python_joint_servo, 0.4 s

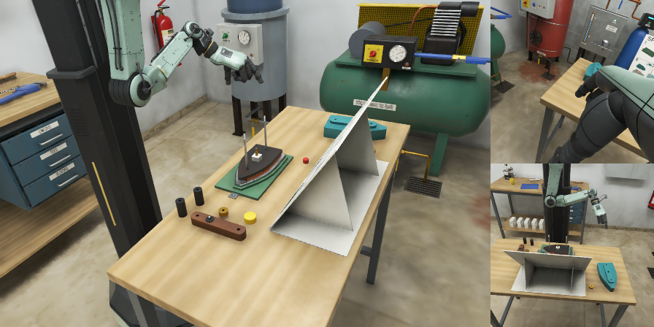R joints -75 -18 127 -42 -86 87, 310 303 958, 18 32 -93, 97 -21 12, 83, tips 19 -13 147, 20 125 148, 7 53 90, -14 48 80. Torso joints 758. Base. Camera 612 -1002 1433, -20 82 -54, 98 20 -7
arm.servo_j([-1.304, -0.306, 2.215, -0.740, -1.498, 1.519])
arm.gripper.move(0.083)
arm.move_thumb(0.019, -0.013, 0.147)
arm.move_index(0.020, 0.125, 0.148)
arm.move_middle(0.007, 0.053, 0.090)
arm.move_ring(-0.014, 0.048, 0.080)
torso.move(0.758)
base.move(0.000, 0.000, 0.000)

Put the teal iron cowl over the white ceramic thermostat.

arm.servo_j([-0.988, -0.244, 2.171, -0.559, -1.309, 1.026])
arm.move_thumb(0.020, -0.013, 0.148)
arm.move_index(0.020, 0.125, 0.149)
